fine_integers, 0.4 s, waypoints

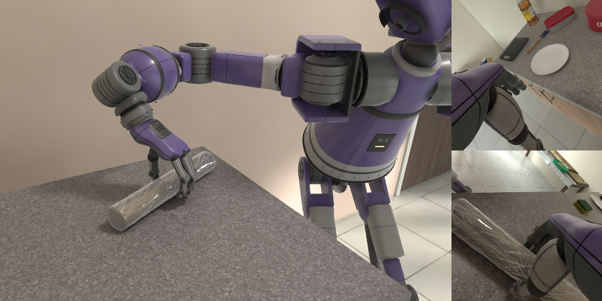R 216 -527 25, 0 0 -100, 50 86 0, 57, tips 15 11 125, 21 83 126, 4 82 125, -13 83 122. L 585 -7 239, 0 0 -100, -100 0 0, 96, tips 15 12 123, 21 -106 124, 4 -106 125, -13 -107 122. Camera 891 -483 406, -91 9 -41, 9 100 2
21587,-52671,2505,8202,30321,-14,5683,1548,1071,12453,2102,8276,12582,356,8233,12540,-1284,8312,12157,58523,-669,23872,22214,-22202,0,9600,1508,1201,12308,2107,-10568,12423,400,-10622,12529,-1251,-10688,12155

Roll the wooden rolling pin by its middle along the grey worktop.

21453,-52900,4854,8202,30323,-16,8508,1548,-229,12453,2106,9696,12591,356,9633,12540,-1286,9759,12164,58522,-669,23868,22213,-22203,-1,9600,1508,1201,12308,2107,-10568,12423,400,-10622,12529,-1251,-10688,12155
